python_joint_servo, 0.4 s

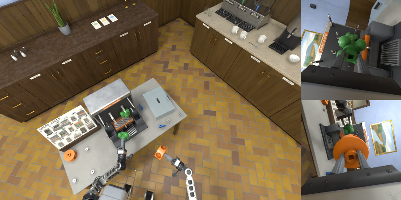R joints 21 59 -22 99 146 -50 -172, 476 -203 299, 36 93 0, 0 0 100, 37. L joints 15 17 -35 124 -47 -68 -36, 514 174 289, 97 26 0, 0 -2 -100, 37. Torso joints 406. Base. Camera 276 -204 1574, 46 17 -87, 25 -97 -6
right.servo_j([0.362, 1.030, -0.375, 1.730, 2.556, -0.878, -2.997])
right.gripper.move(0.037)
left.servo_j([0.258, 0.302, -0.606, 2.166, -0.812, -1.183, -0.629])
left.gripper.move(0.037)
torso.move(0.406)
base.move(0.000, 0.000, 0.000)

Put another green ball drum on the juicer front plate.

right.servo_j([0.358, 1.028, -0.372, 1.730, 2.560, -0.878, -3.002])
right.gripper.move(0.000)
left.servo_j([0.441, 0.031, -0.608, 1.765, -1.188, -1.455, -0.515])
left.gripper.move(0.027)
